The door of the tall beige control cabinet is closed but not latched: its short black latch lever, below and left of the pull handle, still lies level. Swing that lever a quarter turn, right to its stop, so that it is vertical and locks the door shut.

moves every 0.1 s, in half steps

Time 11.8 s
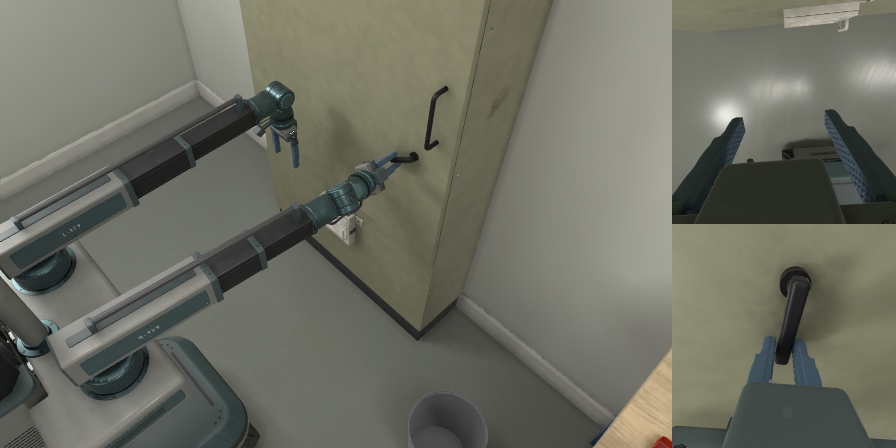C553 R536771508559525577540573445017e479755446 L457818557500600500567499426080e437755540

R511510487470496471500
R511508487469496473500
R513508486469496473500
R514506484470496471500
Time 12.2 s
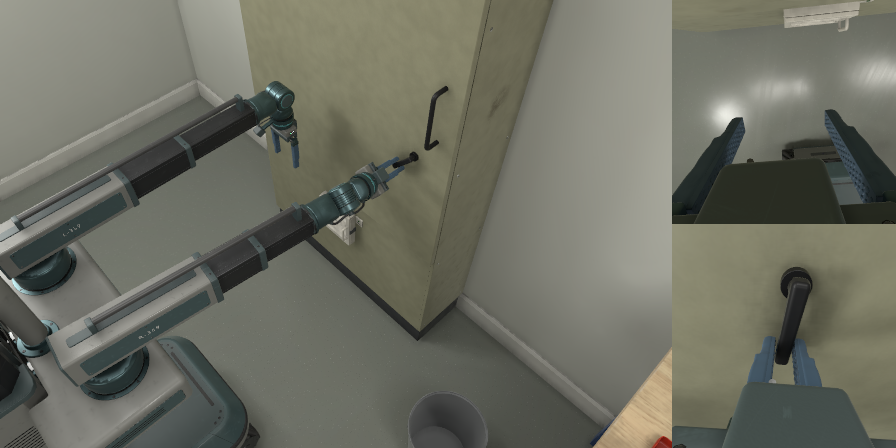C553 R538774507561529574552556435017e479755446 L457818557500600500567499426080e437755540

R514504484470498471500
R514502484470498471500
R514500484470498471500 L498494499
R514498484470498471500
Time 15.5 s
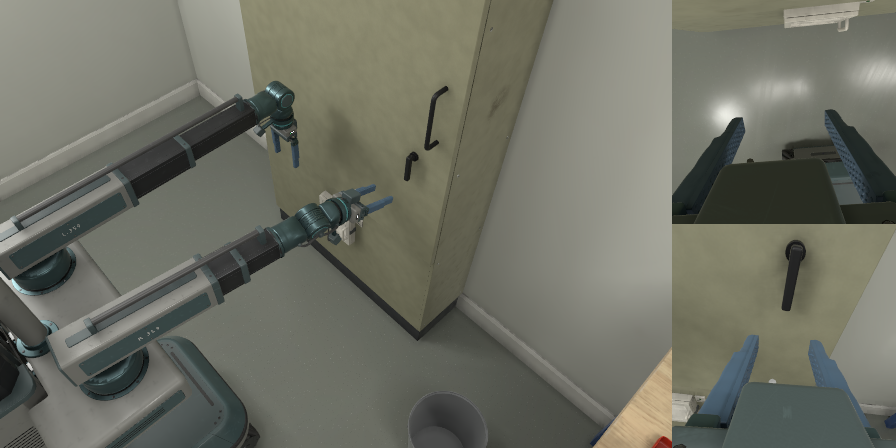C553 R525776483571534562568493427050e461755430 L457818557500600500567499426080e437755541

hold
hold
hold
hold
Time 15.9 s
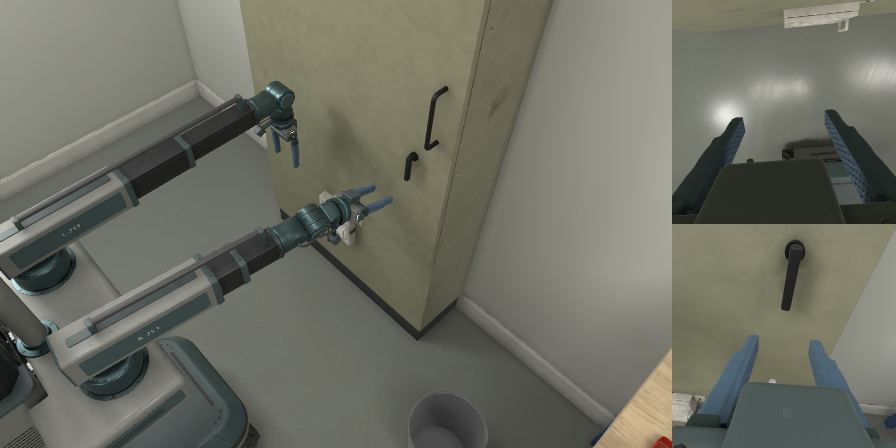C553 R526776483571534562568493427050e461755430 L457818557500600500567499426080e437755541

hold
hold
hold
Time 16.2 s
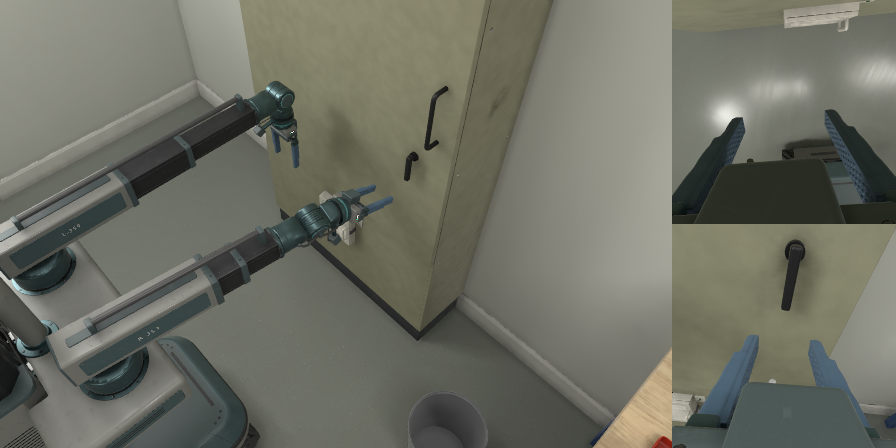C553 R526776483571534562568493427050e461755430 L457818557500600500567499426080e437755541

hold
hold
hold
hold
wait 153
done
